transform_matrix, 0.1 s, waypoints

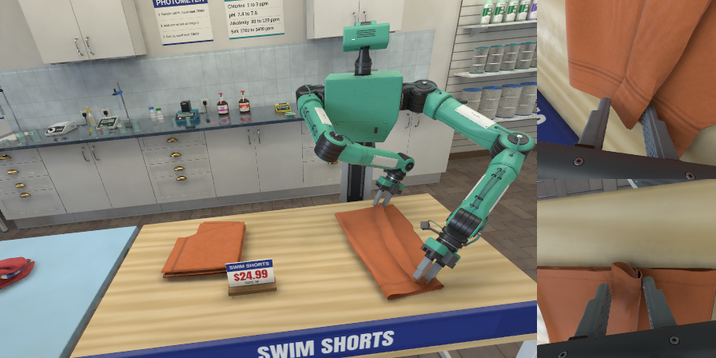R 287 109 33, 20 -38 -90, -40 81 -43, 35. L 720 213 34, 41 -51 -76, -35 68 -64, 35. Base. Camera 1474 -5 741, -85 -29 -44, -29 95 -8
right matrix: -0.894 -0.401 0.202 0.287 -0.448 0.810 -0.378 0.109 -0.012 -0.428 -0.904 0.033; gripper: 0.035
left matrix: -0.845 -0.346 0.408 0.720 -0.525 0.684 -0.506 0.213 -0.104 -0.642 -0.760 0.034; gripper: 0.035
base: 0.000 0.000 0.000

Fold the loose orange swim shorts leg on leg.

right matrix: -0.891 -0.407 0.202 0.289 -0.454 0.806 -0.379 0.104 -0.009 -0.429 -0.903 0.035; gripper: 0.045
left matrix: -0.843 -0.346 0.412 0.722 -0.527 0.686 -0.502 0.209 -0.108 -0.640 -0.761 0.038; gripper: 0.045
base: 0.000 0.001 0.000
